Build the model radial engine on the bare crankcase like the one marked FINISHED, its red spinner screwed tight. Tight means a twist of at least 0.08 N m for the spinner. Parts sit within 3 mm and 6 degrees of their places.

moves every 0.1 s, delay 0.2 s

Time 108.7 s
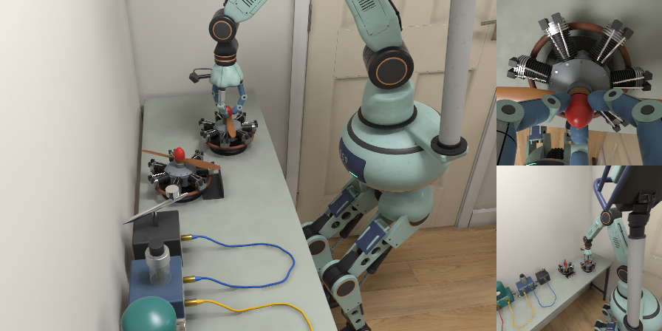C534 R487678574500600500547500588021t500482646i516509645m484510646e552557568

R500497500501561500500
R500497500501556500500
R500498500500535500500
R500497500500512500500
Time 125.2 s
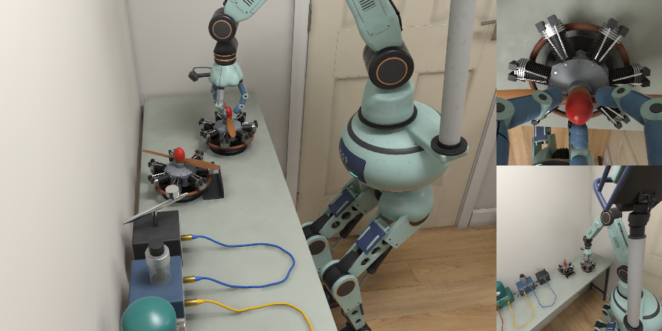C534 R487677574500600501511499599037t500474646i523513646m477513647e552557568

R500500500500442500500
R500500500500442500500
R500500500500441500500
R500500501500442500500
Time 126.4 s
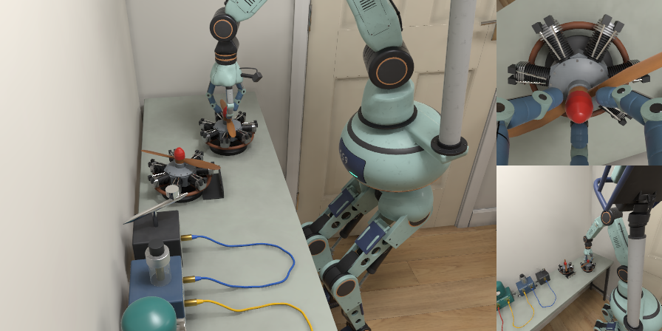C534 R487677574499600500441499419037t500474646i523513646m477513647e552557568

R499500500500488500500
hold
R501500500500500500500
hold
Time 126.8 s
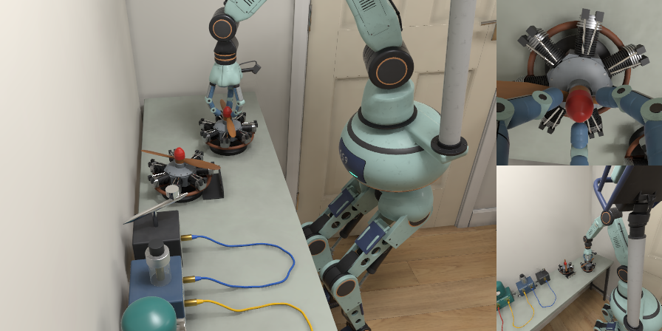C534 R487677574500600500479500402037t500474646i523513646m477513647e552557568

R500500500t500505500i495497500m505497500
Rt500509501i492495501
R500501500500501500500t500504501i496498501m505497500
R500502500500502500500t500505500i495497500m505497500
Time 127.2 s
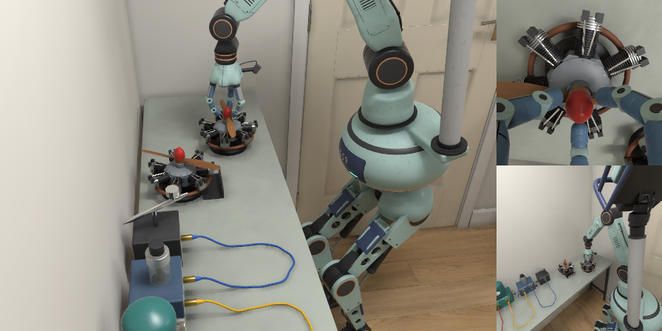C534 R487677574500600500479500402032t500476646i521512647m479512647e552557568

R500502500500507500500t500503498i495497497m504497498
R500501500500527500500t500508496i489494494m509494495
R500501500500547500500t500512494i484491491m514492492
R500500500500556500500t500511495i486492492m513492493
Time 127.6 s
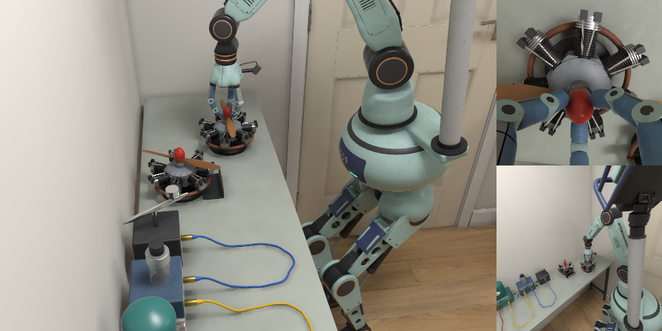C534 R487677574500600500470500405024t500480647i518510647m483510647e552557568

R500500500500558500500t500512495i485491492m514492493
R500500500500559500500i484491491m514491492
R500500500500558499500
R500499499500558499500
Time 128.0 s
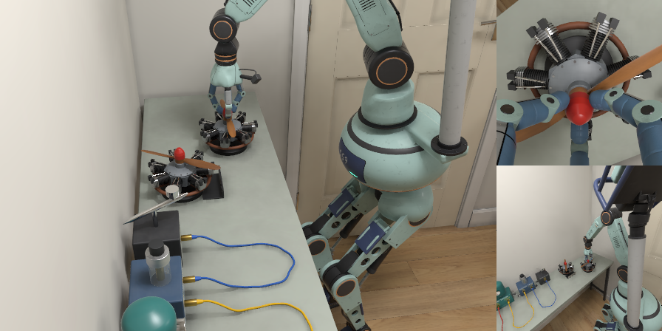C534 R487678574499600500409499458022t500481646i517509646m484510646e552557568

R500499500500557500500
R500499500500546501500
R500499500500532500500
R500499500500526500500
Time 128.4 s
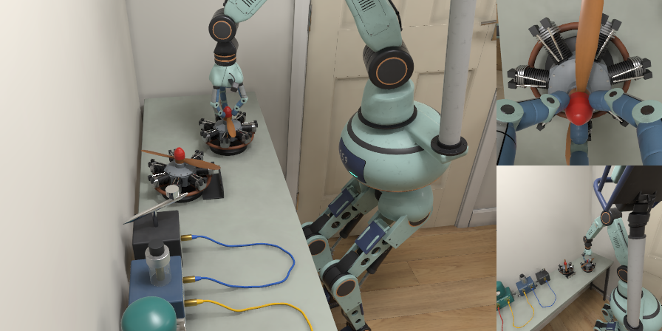C534 R487678574500600500408500539022t500481646i517509646m484509646e552557568

R500500500500525500500t500510495i487492493m512492493
R500499499500525500500t500508496i489494495m509494495
R500499500500525500500
R500499500501524500500
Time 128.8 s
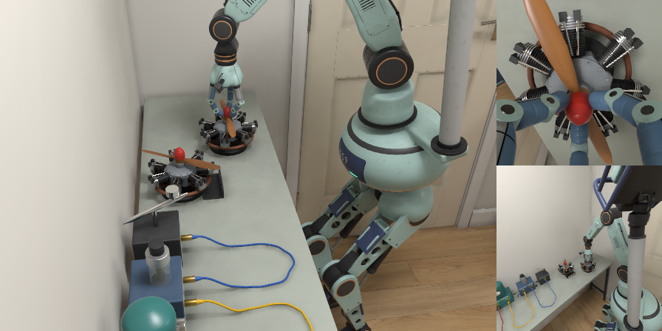C534 R487678574500600500431500573022t500481646i517509646m484510646e552557568

R500499500501525500500
R500500500500525500500
R500500500500525500500
R500499500500525500500
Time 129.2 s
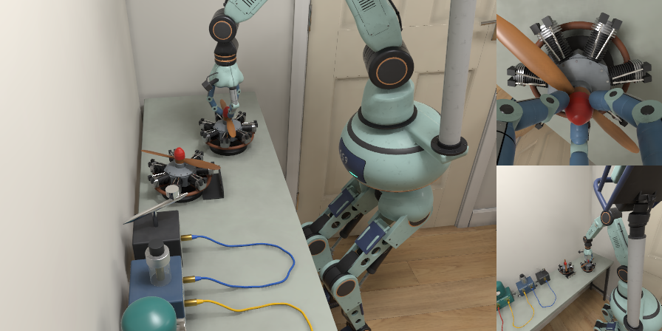C534 R487678574500600500463500593023t500480646i517510646m483510646e552557568

R500499500500525500500
R500499500500525500500
R500499500500524500500t500509496i488494494m510492495
R499499500500525500500t500511496i486493493m511490494
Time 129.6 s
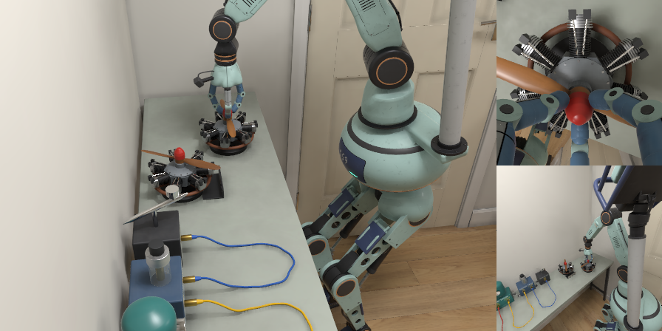C534 R487678574500600500499500600023t500480646i517509646m484510646e552557568

R499499500500524500500t500512495i484493492m512489493
R499499500501518500500i482494491m512488492
R499499500501512500500t500512494
R500500500500499500500
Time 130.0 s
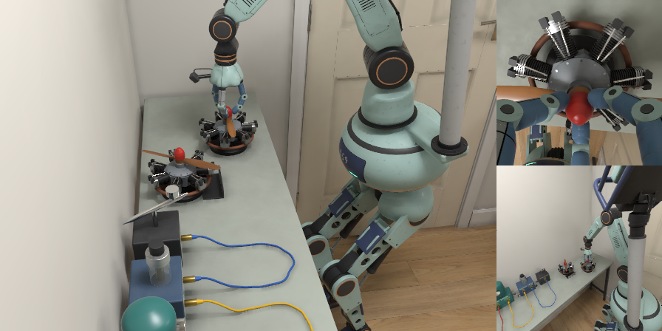C534 R488678574500600500534500594022t500481646i518508646m485511646e552557568

Rm511486492
hold
Ri482496492
hold
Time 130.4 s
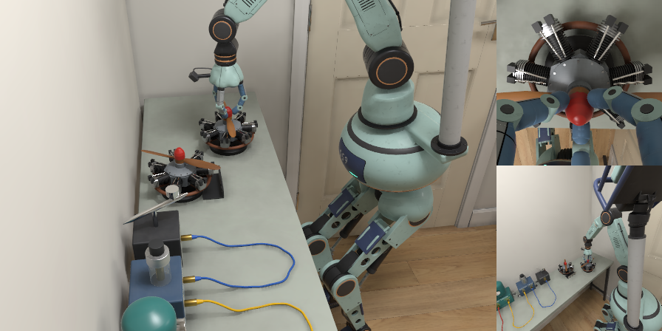C534 R487678574500600500535500594022t500481646i518508646m485511646e552557568

Rt500511496i485495494m511490494
Rt500504499i493498498m504495498
R500499500t500499500i501500500m499500500
Rt500497500i502501500m498501500
Rt500496499i504502499m496502499
Rt500488500i510508500m488505500
Rt500490500
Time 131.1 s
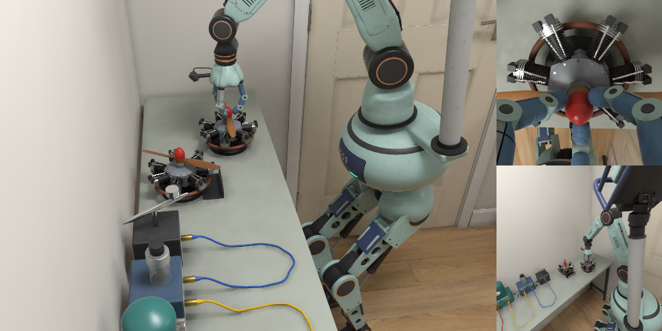C534 R487678574500600500535500594027t500478646i520508647m483512646e552557568

Ri506506500
Rt500498500m497501500
Ri500501500
hold
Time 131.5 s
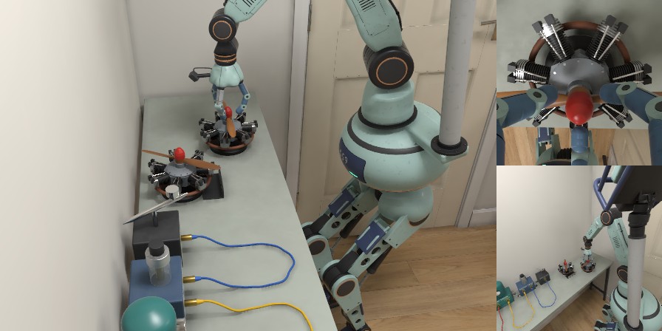C534 R487678574500600500535500594049t500468646i529516646m472517646e552557568

hold
R500499500
R500487500
R500473500
R504462501
R508456501
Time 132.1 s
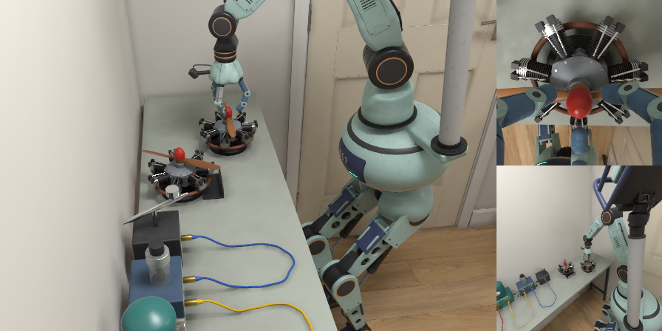C534 R487672574500600500535500594050t500467646i529516646m472517646e555555568

R516456502
R522458504
R523465504
R521472503
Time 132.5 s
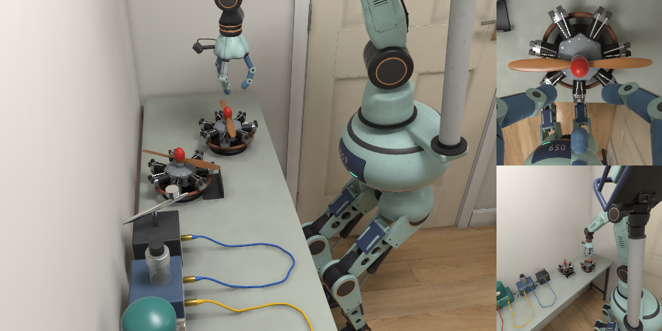C534 R494653575500600500535500594050t500467646i528516646m472517646e570549567

R514483502
hold
hold
R499500500500500500500
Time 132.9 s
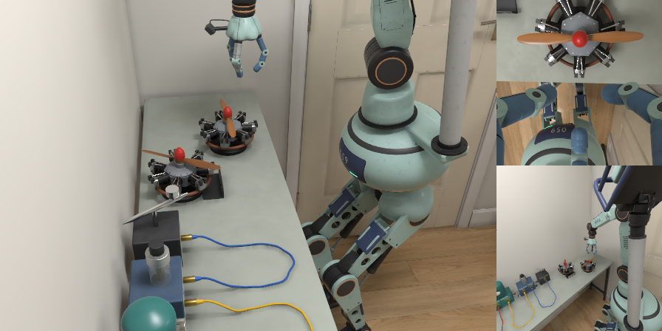C534 R500645576500600500535500594050t500467646i528516646m472517646e579547566

R500500500
hold
hold
hold
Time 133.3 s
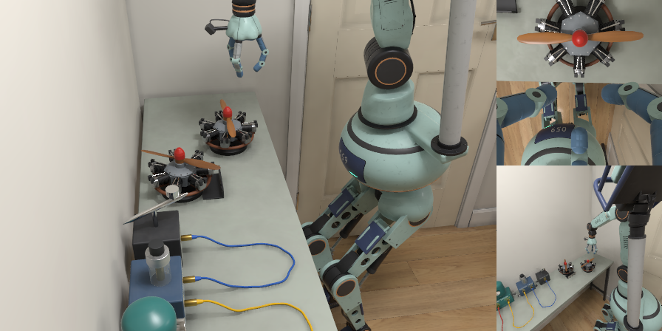C534 R500645576500600500535500594050t500467646i528516646m472517646e579547566

hold
hold
hold
hold
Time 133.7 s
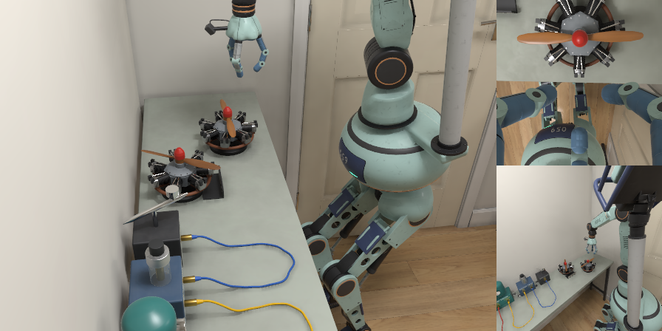C534 R500645576500600500535500594050t500467646i528516646m472517646e579547566

hold
hold
hold
hold
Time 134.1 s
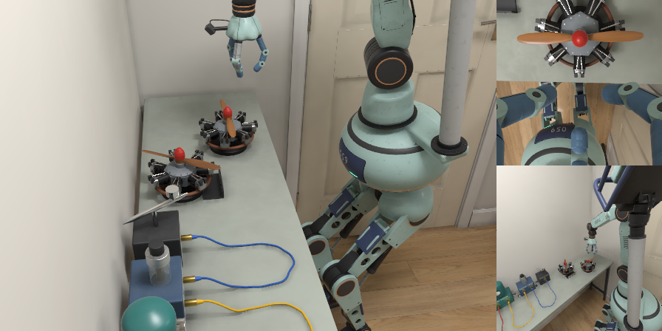C534 R500645576500600500535500594050t500467646i528516646m472517646e579547566

done
